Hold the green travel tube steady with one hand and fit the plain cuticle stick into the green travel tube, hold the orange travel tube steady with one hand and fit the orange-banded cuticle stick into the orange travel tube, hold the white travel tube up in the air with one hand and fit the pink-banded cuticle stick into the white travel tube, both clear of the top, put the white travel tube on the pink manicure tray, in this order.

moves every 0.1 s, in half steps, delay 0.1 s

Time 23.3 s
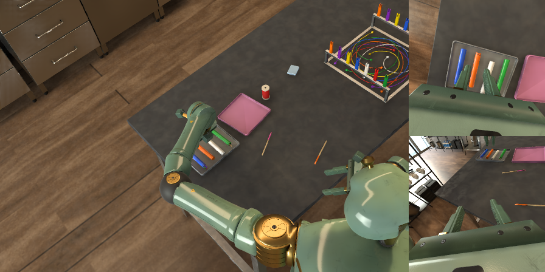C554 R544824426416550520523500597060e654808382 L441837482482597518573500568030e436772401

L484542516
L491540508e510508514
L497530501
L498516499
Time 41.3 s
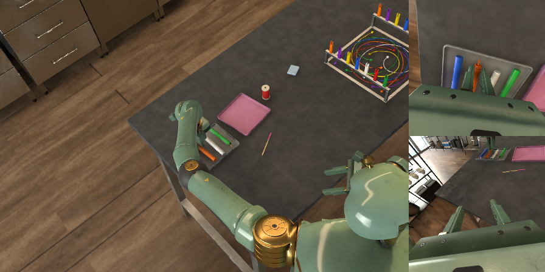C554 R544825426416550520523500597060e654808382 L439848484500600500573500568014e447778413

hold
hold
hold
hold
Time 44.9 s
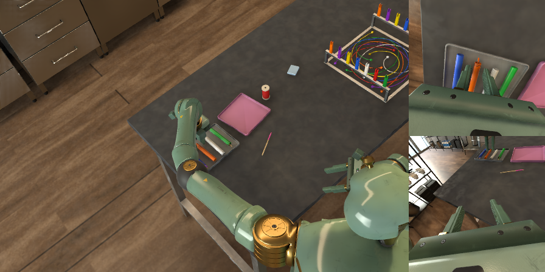C554 R544825429416550520523500597060e654808383 L440844484500600500573500568028e446777413

R513502549 L553454493498506499500e489474490
R510502544 L569470490498508499509
R508500532 L560486491
R505500516 L541496493498504499500
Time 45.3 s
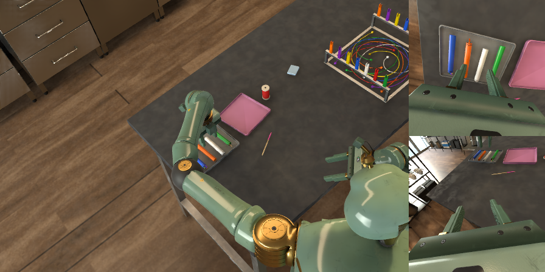C554 R547825439416550520523500597060e652806386 L452835483499600500576500565045e444772411

R502500505 L520500496
L507500498501500498500
hold
hold
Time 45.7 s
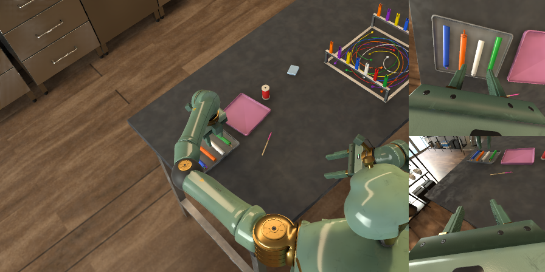C554 R547825440416550520523500597060e651805386 L456835482500600500577500564045e444772411

hold
L504504495500500500495
L510512489500500500484
L513526481
L515536480
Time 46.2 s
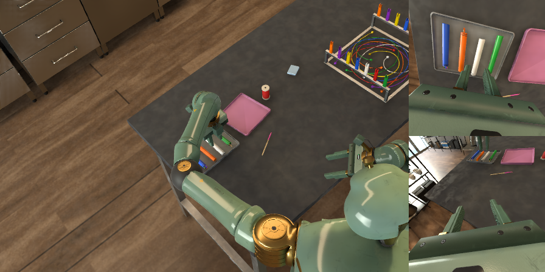C554 R547825440416550520523500597060e652805386 L457837481500600500577500564029e443772410

L511540485
L505538491
L501528496
L500516500
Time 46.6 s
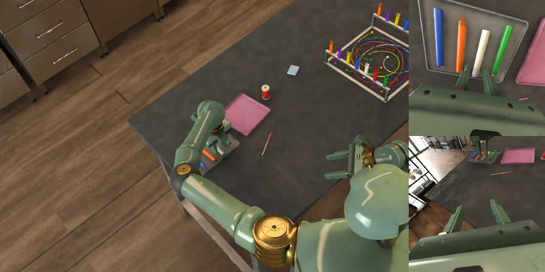C554 R547825440416550520523500597060e652805386 L459845478500600500577500564029e442775409

L500508500
hold
hold
hold
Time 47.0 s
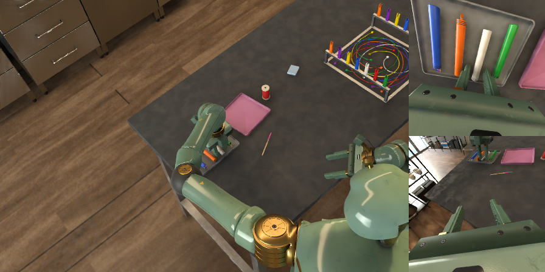C554 R547825440416550520523500597060e652805386 L459848478500600500576500564029e443776409

L501498498500500500470
hold
hold
hold
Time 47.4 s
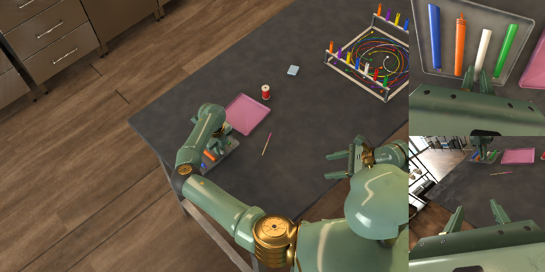C554 R547825440416550520523500597060e652805386 L459848478500600500576500564014e442776409

L500492500
L500480500
L506458496500506500500
L514432490500516500500
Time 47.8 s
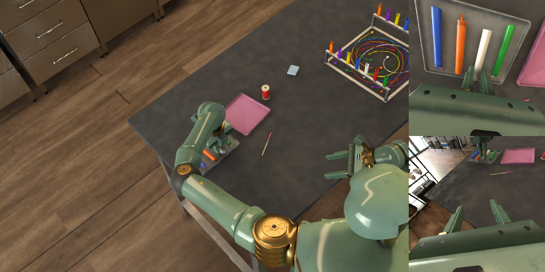C554 R547825440416550520523500597060e652805386 L459845478500600500577500564014e442775409

L531420483500534500500
L554424472498558499500
L572442461497580501500e495478496
L585466455497596501500
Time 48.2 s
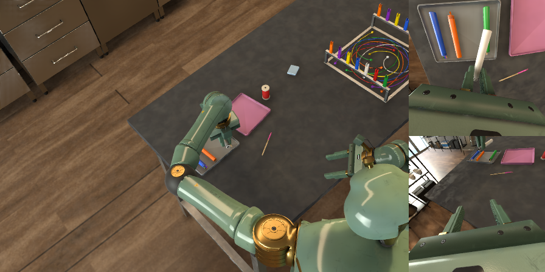C554 R547825440416550520523500597060e652805386 L468829474500600501594500535014e439771406

R500498500 L593484451498602499500
L595496450498604499500
L595500452498604499500
L595500452498606499500
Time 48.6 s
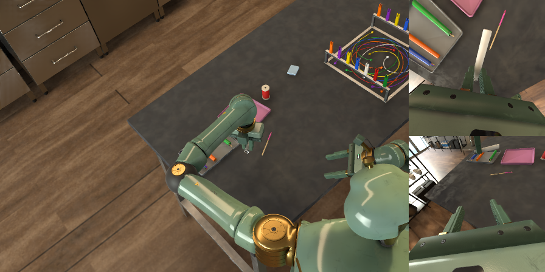C554 R547825440416550520523500597060e651805386 L488825464500600500591501459014e440770407

L595500450498606499500
L593500451498604499500e530508529
L590500453498600499500e537508534
L589500454500594500500e543512536
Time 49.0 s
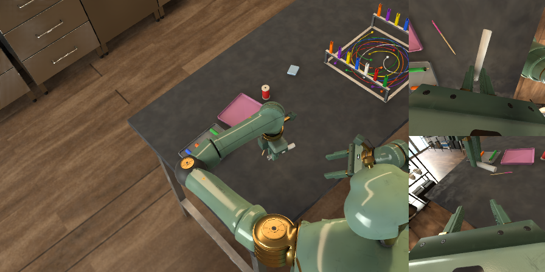C554 R547825440416550520523500597060e651805386 L509825453500600500534500406014e446772413

L584500459500580500500
L579498466498560499500
L564498473499536497500
L543500485501516498500
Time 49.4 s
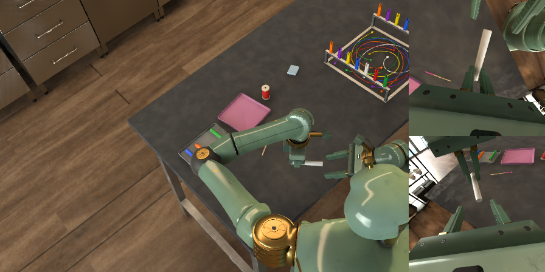C554 R547825440416550520523500597060e652805386 L527825445499600500480500402014e457774421

L522500493
L508498496
hold
hold
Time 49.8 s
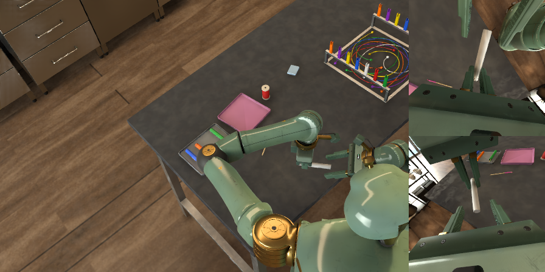C554 R547825440416550520523500597060e652805386 L531825444500600500476500403014e461775424

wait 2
R496498499500500500484
R494498500500500500468
R494498500
R496496501500500500472
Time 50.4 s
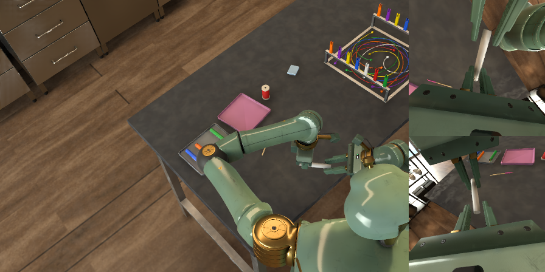C554 R546825440416550520523500597028e651805387 L531825444500600500476500403014e461775424

hold
hold
hold
L501500498500500500522
hold
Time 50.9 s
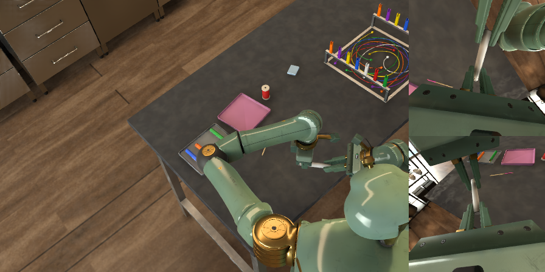C554 R546825440416550520523500597014e651805387 L531825444500600500477500403014e461775424

hold
hold
L497500501
L484500505500498500500
L466498514500492500500
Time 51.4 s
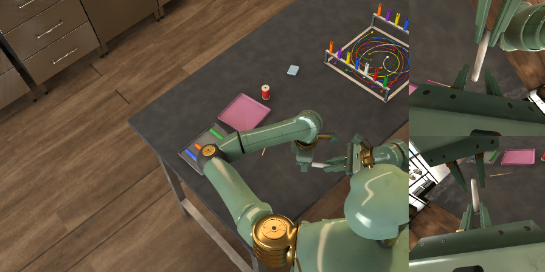C554 R546825441416550520523500597014e651805387 L531826444500600500477500403036e461775424

L447498537500476500500
L435500560500456500500
L440500583500432500500
L453498602500412500503
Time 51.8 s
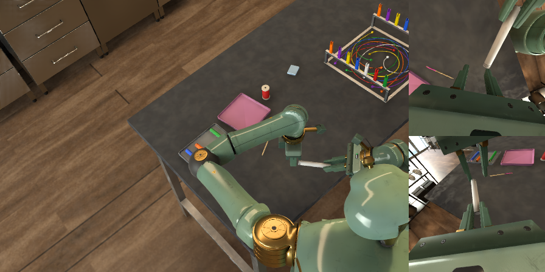C554 R546825441416550520523500597014e651805387 L520826452500600500495500400036e455774420

L460498611501398503500
L461500614501396503500
L466500605502404501500
L472502590504418501500
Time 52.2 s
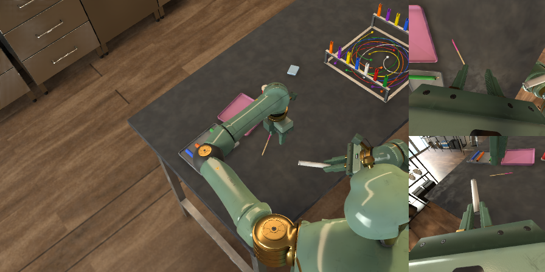C554 R546825441416550520523500597014e651805387 L510826475500600498563499422039e460773423

L479512562504442501500
L487522538504466501500
L496536518502484501500e515510505
L501542504
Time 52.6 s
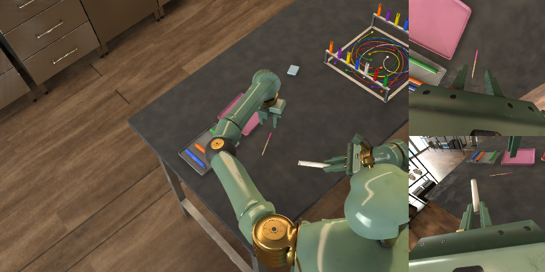C554 R546825441416550520523500597014e651805387 L505829490500600499591499459039e468773427

L503534499
L501522498
L501510498
hold
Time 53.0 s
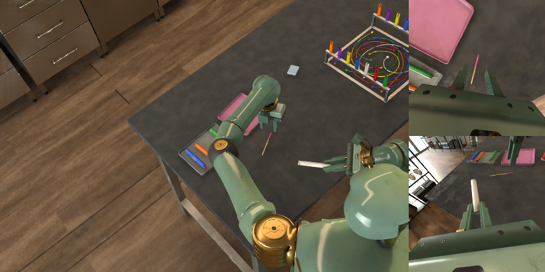C554 R546825441416550520523500597014e651805387 L505836490500600499592500461039e469776428

hold
L500498500
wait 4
R499498497
hold
